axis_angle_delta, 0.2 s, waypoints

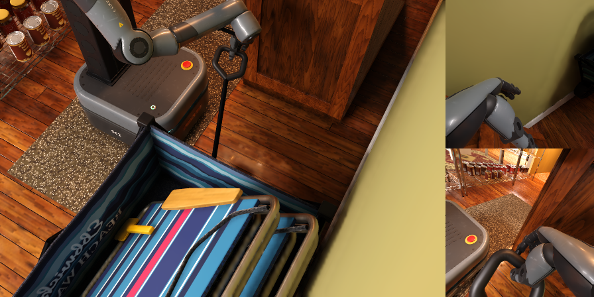R 364 105 457, -19 -20 -96, -24 96 -16, 13, tips 16 26 124, 25 65 125, 6 45 76, -13 40 67. L 580 99 886, 0 0 -100, -100 0 0, 96, tips 17 13 122, 29 -106 123, 6 -107 125, -18 -107 121. Camera 891 -838 1616, -27 44 -86, 86 50 -2

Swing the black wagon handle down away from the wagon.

right position: -0.1 1.4 -4.2; rotation: -0.17 0.02 -0.98 0.8; gripper: 0.0; thumb: 0.1 0.5 -0.1; index: 0.0 0.0 0.0; middle: 0.0 -0.2 -0.1; ring: 0.0 0.0 0.0
left position: 0.0 0.0 0.0
